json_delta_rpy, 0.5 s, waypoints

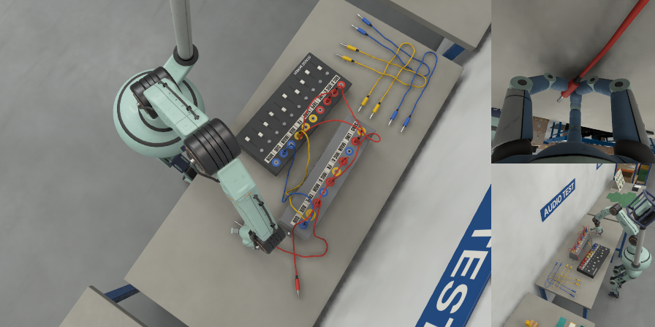R 415 -192 859, -27 -6 -96, -2 -100 7, 8, tips 0 -16 131, 7 8 130, -5 8 130. Base. Camera 433 -218 2143, -11 17 -98, 84 54 0

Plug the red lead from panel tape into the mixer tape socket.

{"arm": {"position": {"x": 0.7, "y": 45.3, "z": 122.1}, "rotation": {"roll": 10.0, "pitch": -8.1, "yaw": 2.7}, "grip": 0.00, "thumb": {"thumb_x": 0.0, "thumb_y": 16.5, "thumb_z": -10.3}, "index": {"index_x": -9.9, "index_y": -13.2, "index_z": -11.7}, "middle": {"middle_x": 5.5, "middle_y": -15.4, "middle_z": -9.4}}}
